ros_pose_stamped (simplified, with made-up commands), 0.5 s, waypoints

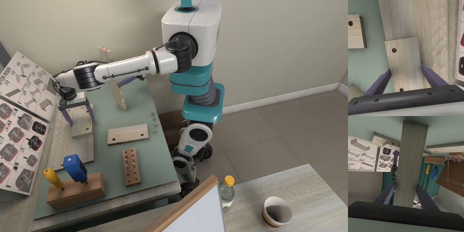R 433 97 958, 42 91 0, -91 42 0, 70. L 579 272 805, 0 0 -100, 85 52 0, 100. Base. Camera -105 863 1534, 20 -69 -69, -97 -25 -4
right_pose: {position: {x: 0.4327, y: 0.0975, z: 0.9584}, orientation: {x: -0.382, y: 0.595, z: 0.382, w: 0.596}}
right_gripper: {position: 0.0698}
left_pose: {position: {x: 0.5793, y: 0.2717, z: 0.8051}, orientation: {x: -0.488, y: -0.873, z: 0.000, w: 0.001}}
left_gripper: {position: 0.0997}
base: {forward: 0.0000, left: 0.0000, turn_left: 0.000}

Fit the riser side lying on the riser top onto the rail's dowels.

right_pose: {position: {x: 0.4326, y: 0.0980, z: 0.9579}, orientation: {x: -0.381, y: 0.598, z: 0.379, w: 0.594}}
right_gripper: {position: 0.0597}
left_pose: {position: {x: 0.5698, y: 0.2642, z: 0.8859}, orientation: {x: -0.538, y: -0.843, z: -0.001, w: 0.000}}
left_gripper: {position: 0.0896}
